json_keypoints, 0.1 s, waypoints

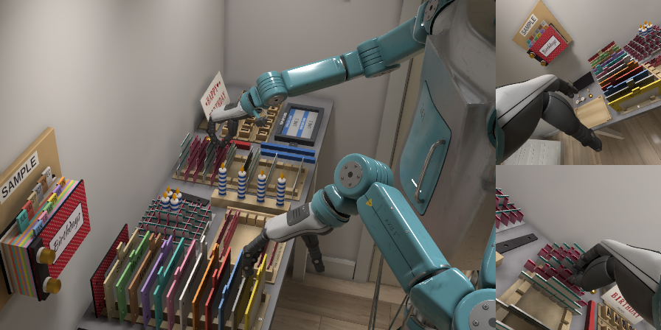R 520 -422 83, 13 -3 -99, 96 -25 13, 0, tips 15 40 123, 23 53 125, 6 53 125. L 390 230 267, 0 0 -100, -100 0 0, 96, tips 15 12 123, 21 -106 124, 4 -106 125. Base. Camera 480 1007 1016, -2 -82 -57, -100 0 3
{"right": {"points": [503.9, -418.8, 201.7, 509.9, -419.9, 81.4, 529.1, -424.9, 84.1], "thumb": [15.0, 40.5, 123.4], "index": [23.2, 52.9, 125.2], "middle": [6.4, 53.1, 124.6]}, "left": {"points": [390.4, 230.0, 386.6, 332.3, 230.0, 266.6, 448.3, 230.1, 266.6], "thumb": [15.2, 12.0, 123.1], "index": [21.2, -105.7, 124.2], "middle": [4.1, -106.2, 125.3]}, "base": [0.0, 0.0, 0.000]}

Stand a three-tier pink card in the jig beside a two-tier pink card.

{"right": {"points": [503.8, -419.1, 223.0, 509.8, -420.1, 102.8, 529.1, -425.2, 105.5], "thumb": [16.0, 47.4, 121.0], "index": [22.3, 49.1, 123.9], "middle": [5.7, 50.6, 123.4]}, "base": [0.1, 0.6, 0.000]}
